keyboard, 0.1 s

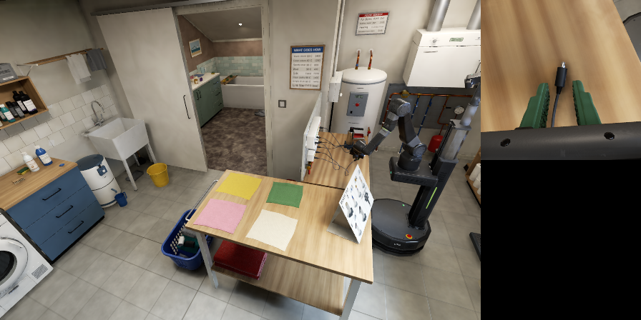R 878 1206 1676, 22 85 48, 79 14 -60, 27. Base. Camera 1252, -5 56 83, 100 9 0

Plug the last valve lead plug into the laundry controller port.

> d2 f7 w4
